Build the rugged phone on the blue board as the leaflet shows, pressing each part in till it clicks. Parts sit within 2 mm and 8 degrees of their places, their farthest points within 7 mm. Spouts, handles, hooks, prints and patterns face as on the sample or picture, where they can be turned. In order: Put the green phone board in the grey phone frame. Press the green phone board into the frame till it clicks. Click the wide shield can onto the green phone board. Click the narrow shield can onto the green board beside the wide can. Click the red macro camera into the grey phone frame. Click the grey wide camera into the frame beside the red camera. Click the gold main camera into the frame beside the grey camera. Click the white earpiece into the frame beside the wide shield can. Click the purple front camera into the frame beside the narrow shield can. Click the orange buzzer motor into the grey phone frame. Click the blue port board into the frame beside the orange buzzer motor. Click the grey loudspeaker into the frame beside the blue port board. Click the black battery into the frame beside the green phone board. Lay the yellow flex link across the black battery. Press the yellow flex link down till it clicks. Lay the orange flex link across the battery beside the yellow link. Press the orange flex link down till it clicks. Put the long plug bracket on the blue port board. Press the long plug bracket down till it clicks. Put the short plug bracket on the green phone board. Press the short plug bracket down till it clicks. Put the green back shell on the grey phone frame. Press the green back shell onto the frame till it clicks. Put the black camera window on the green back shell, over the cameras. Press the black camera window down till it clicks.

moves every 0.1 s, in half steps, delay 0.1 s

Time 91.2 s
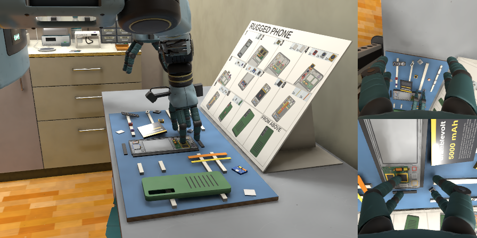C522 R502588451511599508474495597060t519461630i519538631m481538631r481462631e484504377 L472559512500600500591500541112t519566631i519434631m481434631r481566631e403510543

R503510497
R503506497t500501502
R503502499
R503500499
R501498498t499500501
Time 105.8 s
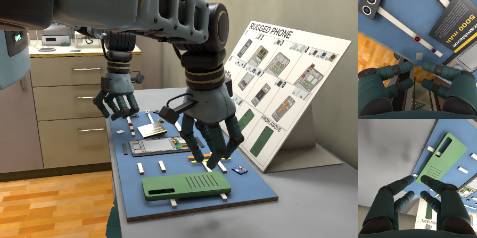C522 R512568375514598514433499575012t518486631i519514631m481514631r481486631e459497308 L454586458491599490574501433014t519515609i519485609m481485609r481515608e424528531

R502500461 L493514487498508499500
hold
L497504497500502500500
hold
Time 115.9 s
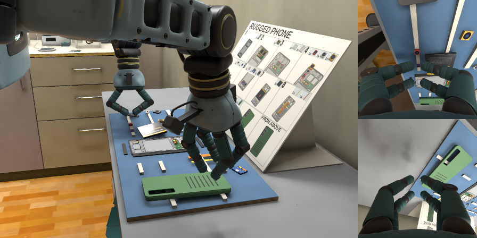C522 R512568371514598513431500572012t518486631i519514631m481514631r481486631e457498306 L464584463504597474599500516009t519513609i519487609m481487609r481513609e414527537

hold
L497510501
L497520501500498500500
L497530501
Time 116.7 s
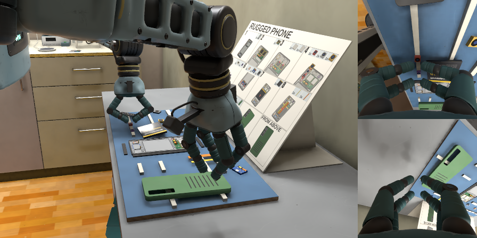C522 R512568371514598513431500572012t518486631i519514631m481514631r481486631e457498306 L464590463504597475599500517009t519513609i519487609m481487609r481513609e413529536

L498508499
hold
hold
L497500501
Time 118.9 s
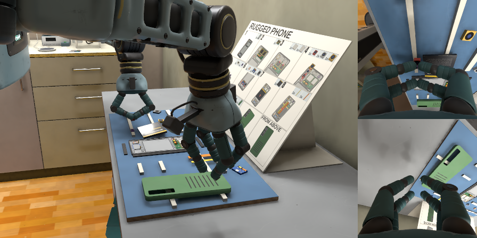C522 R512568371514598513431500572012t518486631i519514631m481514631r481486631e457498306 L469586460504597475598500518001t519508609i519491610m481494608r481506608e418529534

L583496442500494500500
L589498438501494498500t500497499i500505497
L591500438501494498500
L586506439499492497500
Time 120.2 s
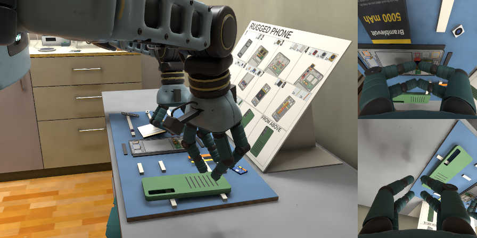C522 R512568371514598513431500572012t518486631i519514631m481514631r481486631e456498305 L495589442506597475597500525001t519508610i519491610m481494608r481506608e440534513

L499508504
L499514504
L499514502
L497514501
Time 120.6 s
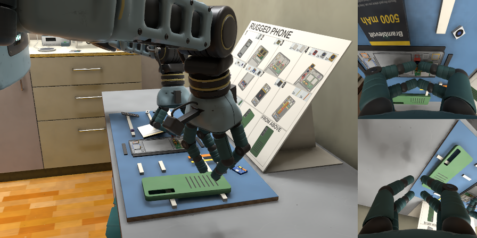C522 R512568371514598513431500572012t518486631i519514631m481514631r481486631e456498305 L495590443506597475597500525001t519508610i519491610m481494608r481506608e440534513

L496510501
L496508501
L497508501
L497508501
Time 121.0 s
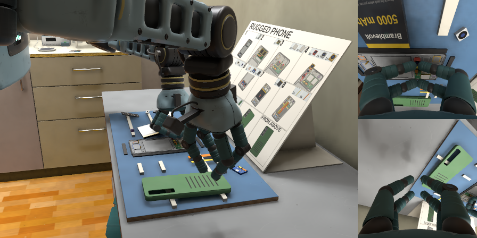C522 R512568371514598513431500572012t518486631i519514631m481514631r481486631e456498305 L495592443506597475597500525001t519508610i519491610m481494608r481506608e439535513

L497510501
hold
hold
L497508501
hold
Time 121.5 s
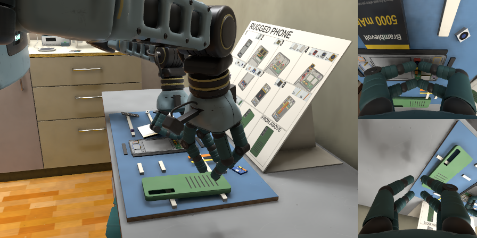C522 R512568371514598513431500572012t518486631i519514631m481514631r481486631e457498306 L495592443507597475597500525001t519508609i519491609m481494608r481506608e439535512

hold
L497502501t500499499i500503498m500501499r500499499
L497498501t500500501i500500501m500501500r500501500
L497496501t500502500i500498500m500498500r500502500
L497494501t500504500i500496500m500496500r500503500
L497492501
L497488501t500502500i500499500m500497500r500503500
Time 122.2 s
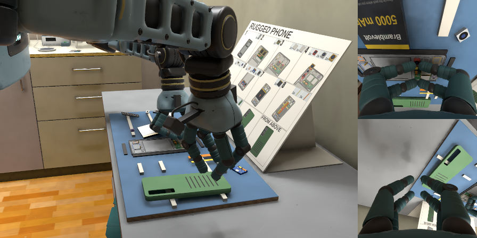C522 R512568371514598513431500572012t518486631i519514631m481514631r481486631e457498305 L495592443506597475597500525005t519510609i519489609m481492608r481508608e439535512

L497482501
L499478504500502500500t500502500i500499500m500497501r500504501
L503474511500516500500m500497501
L509472524500534500500
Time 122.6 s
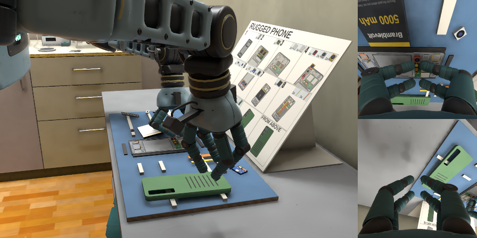C522 R512568371514598513431500572012t518486631i519514631m481514631r481486631e456498305 L495590443506597475597500525008t519512609i519488609m481489608r481511608e440534513

L519478540500558500500
L525486552500578500500
L529494560500590500500
L529496562500592500500
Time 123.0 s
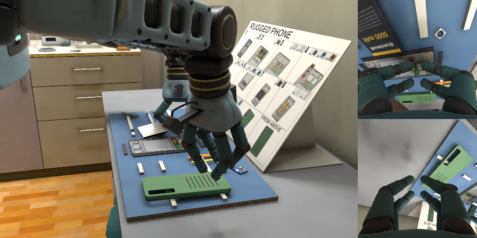C522 R512568371514598513431500572012t518486631i519514631m481514631r481486631e456498305 L498586449498597474600500493011t519514609i519487609m481487609r481514609e442530513

L524498551500580500500
L517498539501562498500
L509498524501538498500
L504498514501520498500
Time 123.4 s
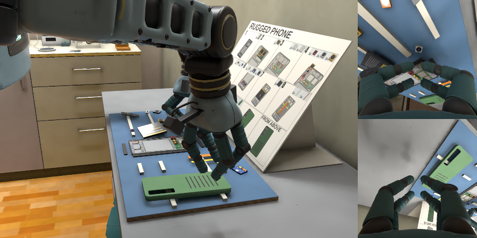C522 R512568371514598513431500572012t518486631i519514631m481514631r481486631e456498305 L502586456488597477588500453011t519514609i519487609m481487609r481514609e444528510

hold
hold
hold
hold
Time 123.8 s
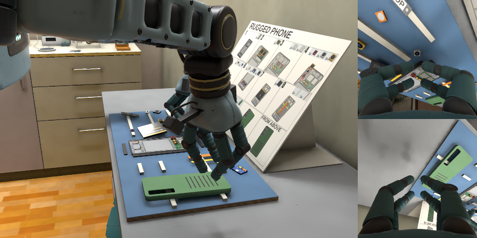C522 R512568371514598513431500572012t518486631i519514631m481514631r481486631e456498305 L503586458487597478586500448011t519514609i519487609m481487609r481514609e445528510

L496510501
L496520501
L496530501
L497532501
L497528501
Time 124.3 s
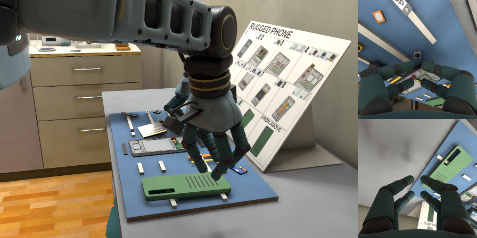C522 R512568371514598513431500572012t518486631i519514631m481514631r481486631e456498305 L503589458487597478586500448011t519514609i519487609m481487609r481514609e444529509

L497522501
L497514501
L497508501
L497504501
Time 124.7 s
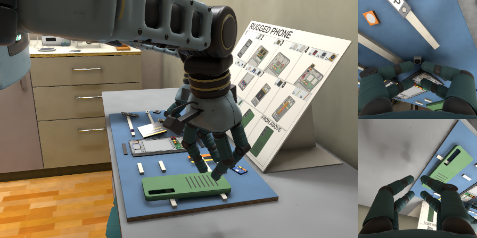C522 R512568371514598513431500572012t518486631i519514631m481514631r481486631e456498305 L503593458487597478586500448011t519514609i519487609m481487609r481514609e444530509

hold
hold
Lt500495500i500505500m500505500r500495500
hold
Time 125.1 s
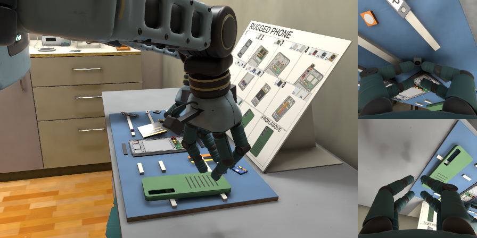C522 R512568371514598513431500572012t518486631i519514631m481514631r481486631e456498305 L503594458487597478586500448011t519514609i519487609m481487609r481513609e444530509

Lt500495500i500505500m500505500r500495500
Lt500499500i500501500m500505500r500495500
Lt500501500i500499500m500505500r500495500
Lt500499499i500502499m500501499r500499499
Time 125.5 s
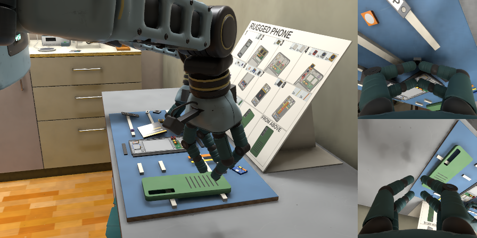C522 R512568371514598513431500572012t518486631i519514631m481514631r481486631e456498305 L503593458487597478586500448004t519510609i519490609m481493610r481507610e444530509

Lt500496498i500505497m500503497r500498497
hold
hold
Lt500497498m500502498
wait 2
L497490501
L496478501
L494462498500506500500
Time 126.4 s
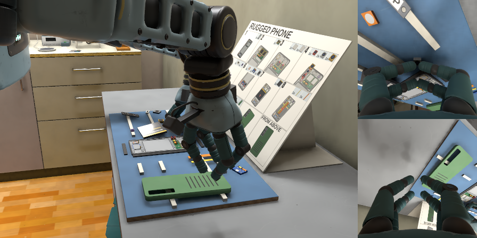C522 R512568371514598513431500572012t518486631i519514631m481514631r481486631e456498305 L503593458487597478586500448003t519509609i519490609m481494608r481507608e444530509

L490456493500516500500
L481464481500542500500
L468478469500568500500
L459494458499592502500
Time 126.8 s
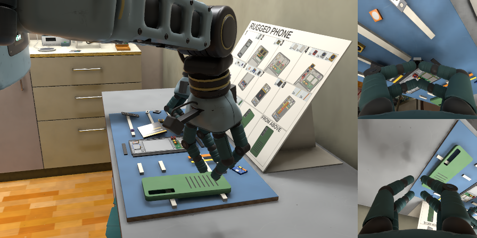C522 R512568371514598513431500572012t518486631i519514631m481514631r481486631e456498305 L500587455484597481575500434003t519509609i519490609m481494608r481507608e446528508

L454506454499602502500
L459510458499592502500
L466510468500574500500
L476508482500546500500
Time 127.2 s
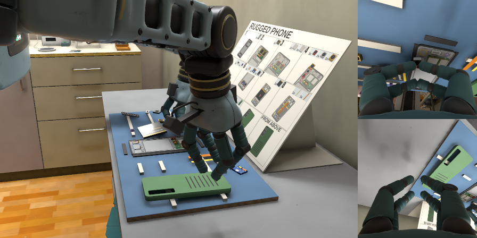C522 R512568370514598513431500572012t518486631i519514631m481514631r481486631e456498305 L495588449476597490538500408003t519509609i519490609m481494608r481507608e448527504

L486504491
hold
R497498501
hold
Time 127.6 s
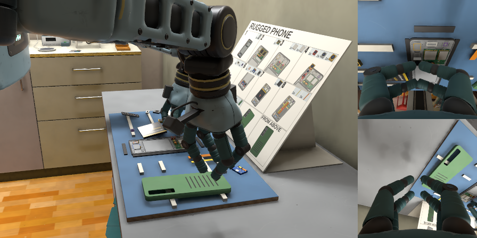C522 R512568371514598513431500572012t518486631i519514631m481514631r481486631e456498305 L493589448475597494524500403003t519509609i519490609m481494608r481507608e449527502

hold
L497504501
L497510501
L497514501
L497516501
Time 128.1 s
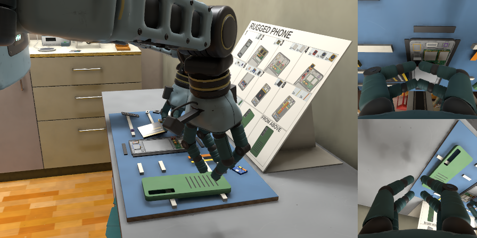C522 R512568370514598513431500572012t518486631i519514631m481514631r481486631e456498305 L492590447475597494524500403003t519509609i519490609m481494608r481507608e449528501

L497512501
L497510501
L497508501
L497508501
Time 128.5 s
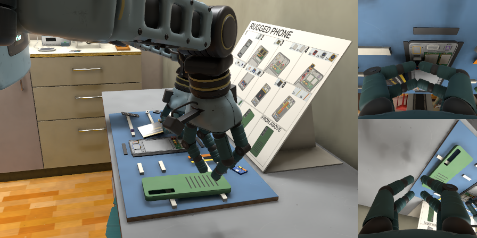C522 R512568371514598513431500572012t518486631i519514631m481514631r481486631e456498305 L492592448475597494524500403003t519509609i519490609m481494608r481507608e449529501

L497508501
L497510501
L497510501
hold
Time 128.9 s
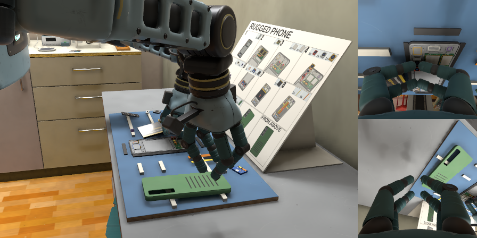C522 R512568370514598513431500572012t518486631i519514631m481514631r481486631e456498305 L492592448475597494524500403003t519509609i519490609m481494608r481507608e449529501

hold
L497502501t500499500i500503499m500501500r500499500
L497498501t500500501i500500501m500500501r500500501
L497496501t500502500i500498500m500498500r500502500
L497494501t500504500i500496500m500497499r500503499
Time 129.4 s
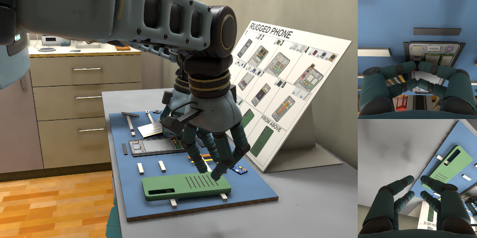C522 R512568370514598513431500572012t518486631i519514631m481514631r481486631e457498306 L492592448475597494524500403003t519509609i519490609m481493609r481507609e449529501

L497492501m500497499r500503499
L496488501t500502500i500499500m500496500r500504500
L496482501m500496501r500503501
L495478503t500502500i500498500m500495501r500505501
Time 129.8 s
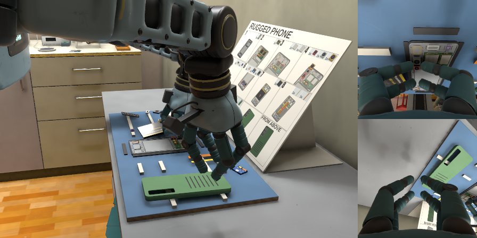C522 R512568370514598513431500572012t518486631i519514631m481514631r481486631e456498305 L492591447475597494524500403010t519513609i519487609m481490608r481511608e449528501

L493474517i500498500
L485472533500502500500
L472476561500506500500
L463484583500510500500m500499500
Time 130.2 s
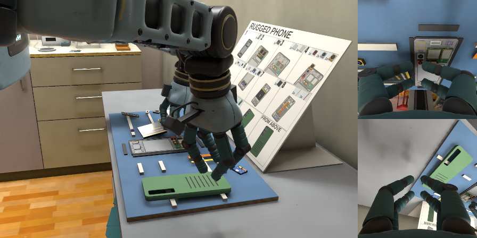C522 R512568370514598514431500572012t518486631i519514631m481514631r481486631e456498305 L491587450475597494524500403013t519515609i519485609m481486609r481515609e448527504

L455492601500512500500
L451498608499514502500
L451500610499514502500
L452500604499512502500
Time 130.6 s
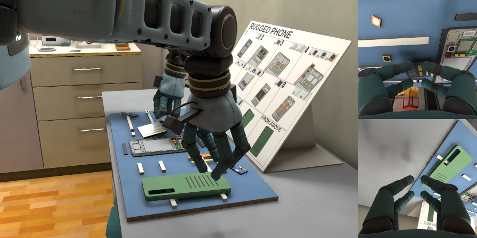C522 R512568371514598514431500572012t518486631i519514631m481514631r481486631e456498305 L485586465475597495517500402014t519515609i519485609m481485609r481515609e442526516

L463500585499510502500
L472498562500508500500
L482498536
hold
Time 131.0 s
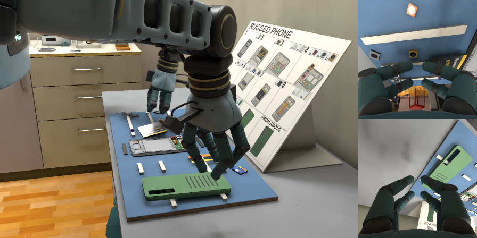C522 R512568371514598513431500572012t518486631i519514631m481514631r481486631e456498305 L479586478475597496512499401014t519515609i519485609m481485609r481515609e433524526

L496500507
hold
hold
hold
L498510499
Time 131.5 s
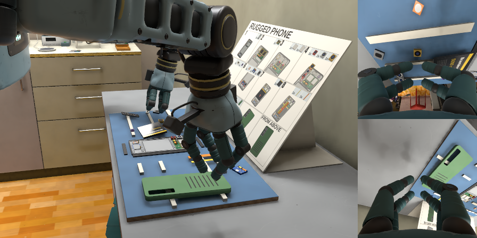C522 R512568371514598513431500572012t518486631i519514631m481514631r481486631e456498305 L479586480475597497511500401014t519515609i519485609m481485609r481515609e431524527

L498520499
L496530499
L496532501
L496530501500502500500
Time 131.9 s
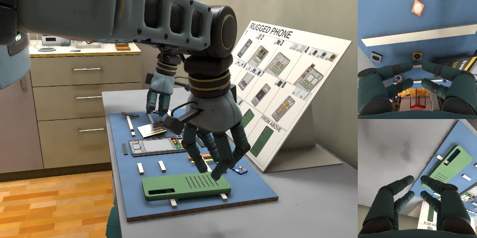C522 R512568371514598513431500572012t518486631i519514631m481514631r481486631e456498305 L479590480474597497511500401014t519515609i519485609m481485609r481515609e432525526

L497524501
hold
L498508499500500500500
hold
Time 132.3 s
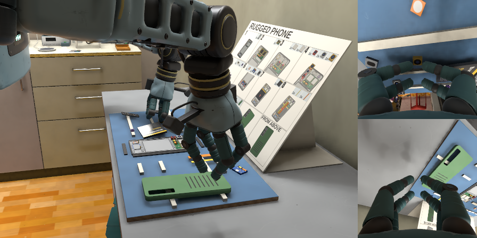C522 R512568371514598513431500572012t518486631i519514631m481514631r481486631e456498305 L479593480474597497511500401014t519515609i519485609m481485609r481515609e432526526

hold
hold
Lt500495500i500505500m500505500r500495500
hold
Lt500495500i500505500m500505500r500495500
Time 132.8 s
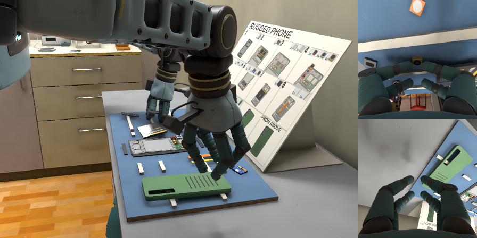C522 R512568371514598513431500572012t518486631i519514631m481514631r481486631e456498305 L479593480474597497511500401009t519512609i519487609m481487609r481513609e432527526

Lt500495500i500505500m500505500r500495500
Lt500501500i500500501m500505500r500495500
Lt500501499i500500499m500505500r500495500
Lt500498499i500502499m500500499r500500499
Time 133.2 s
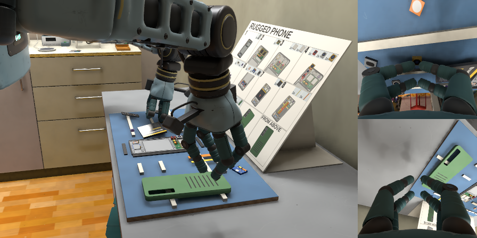C522 R512568370514598513431500572012t518486631i519514631m481514631r481486631e456498305 L479593480474597497511500401006t519510610i519488610m481492609r481508609e432526526

Lt500496499i500504498m500502498r500498498
Lt500496499i500504498
Lt500496498i500505497m500502498
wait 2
L497490501
L497478501
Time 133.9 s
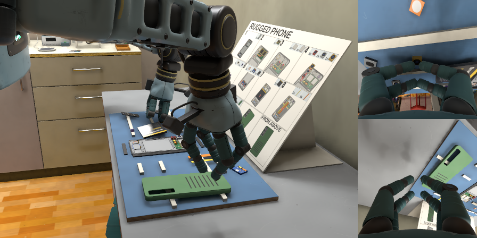C522 R512568371514598513431500572012t518486631i519514631m481514631r481486631e456498305 L479593480474597497511500401006t519510610i519488610m481493608r481507608e432526526

L501464498
L502456492
L512464475500496500500
L523476455500494500500
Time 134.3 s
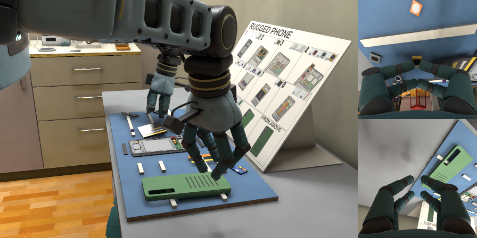C522 R512568371514598513431500572012t518486631i519514631m481514631r481486631e456498305 L479588479474597497511500401006t519510610i519488610m481493608r481507608e432525526

L538488432500490500500
L549494417500490500500
L553498406500488500500
L554500402500488500500
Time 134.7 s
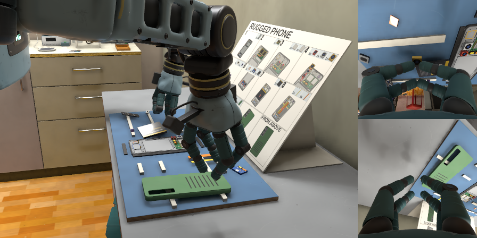C522 R512568371514598513431500572012t518486631i519514631m481514631r481486631e456498305 L485586469474596496516500401006t519510610i519488610m481493608r481507608e438525520

L552506403501488498500
L547510410501488498500
L537512430
L526512450499494497500
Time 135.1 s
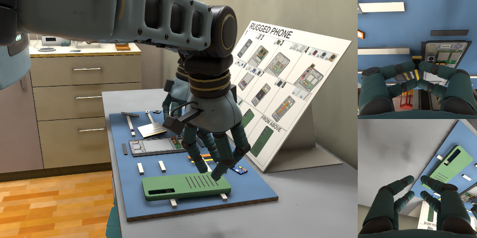C522 R512568370514598513431500572012t518486631i519514631m481514631r481486631e456498305 L494587454474596495522501402006t519510610i519488610m481493608r481507608e448526506

L515508471499496497500
hold
hold
hold
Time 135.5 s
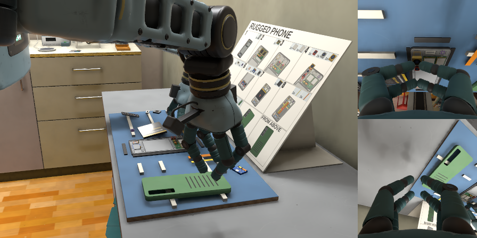C522 R512568370514598513431500572012t518486631i519514631m481514631r481486631e456498305 L497588449474596494524500403006t519510610i519488610m481493608r481507608e450527499

hold
L497504501
L497510501
L497514501
L496516501
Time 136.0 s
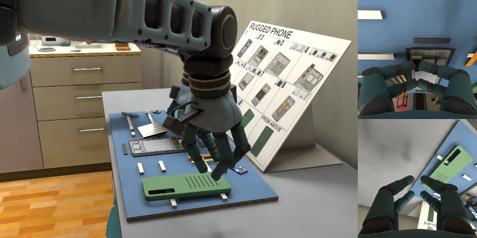C522 R512568370514598513431500572012t518486631i519514631m481514631r481486631e456498305 L497589448475597494524500403006t519510610i519488610m481493608r481507608e450527499

L496514501
L497512501
L497508501
L497508501
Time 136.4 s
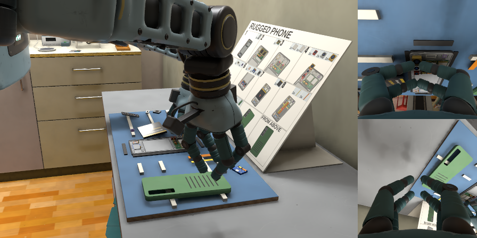C522 R512568370514598513431500572012t518486631i519514631m481514631r481486631e456498305 L497592448475597494524500403006t519510610i519488610m481493608r481507608e450528498

L497508501
L497512503
hold
hold
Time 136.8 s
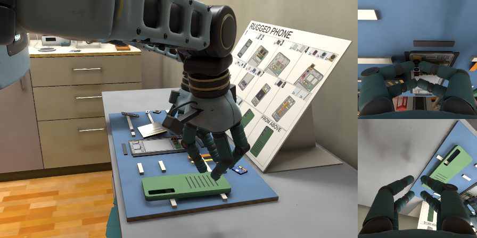C522 R512568370514598513431500572012t518486631i519514631m481514631r481486631e456498305 L497592448475597494524500403006t519510609i519488609m481493608r481507608e450528498

hold
L497502501t500499499i500503499m500501499r500499499
L497498501t500500501i500500501m500500501r500500501
L497496501t500502500i500498500m500498500r500502500
L497494501t500505500i500495500m500496500r500505500
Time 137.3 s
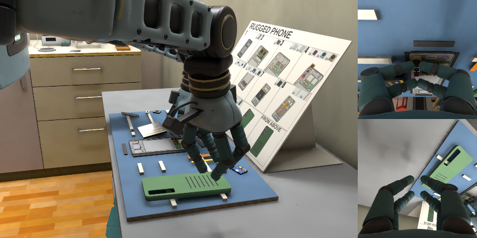C522 R512568370514598513431500572012t518486631i519514631m481514631r481486631e457498306 L497592448475597494524500403006t519510609i519488609m481493609r481507609e450528498

L497492501m500496499
L497488503i500499500m500495500r500505500
L497480503i500502500
L494474505500498500500t500497500i500504500m500499501r500500501
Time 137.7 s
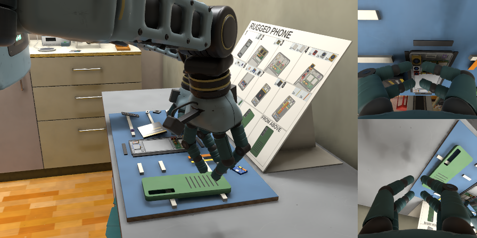C522 R512568370514598513431500572012t518486631i519514631m481514631r481486631e456498305 L497591448475597494524500403014t519515609i519484609m481488608r481512608e450528499

L489468515500488500500t500498499i500502499m500503499r500497499
L480466531500474500500t500498500i500502500m500501500r500499500
L465472558500454500500t500499499i500503499m500502499r500498499
L449482582500434500500t500499501i500501501m500499501r500501501
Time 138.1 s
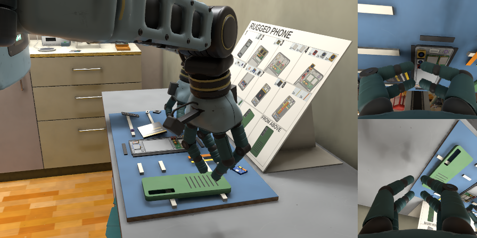C522 R512568370514598514431500572012t518486631i519514631m481514631r481486631e456498305 L495586452476597491535500406009t519512608i519487609m481489608r481511608e448526505

L437492606499418502500
L430496616499408502500
L425498623499402502500
L424500623499402502500
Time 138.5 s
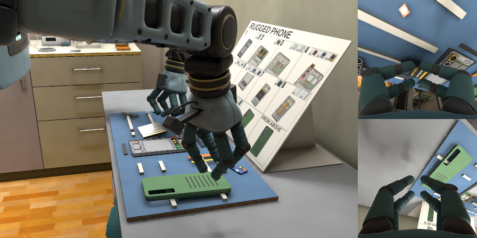C522 R512568371514598514431500572012t518486631i519514631m481514631r481486631e456498305 L486585467482597482569500427008t519512609i519488609m481488609r481512609e438527520

L427500618499406502500
L433500607499414502500
L447498582499432502500
L463500558499452502500
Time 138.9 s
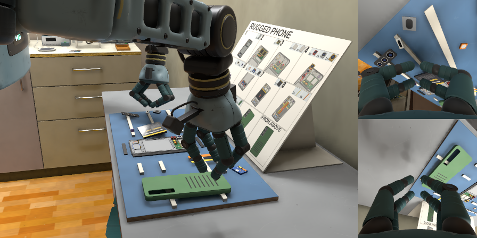C522 R512568371514598513431500572012t518486631i519514631m481514631r481486631e456498305 L476585484493597475595499470008t519512609i519488610m481488609r481512609e417525536

L479500533499472502500
hold
hold
hold
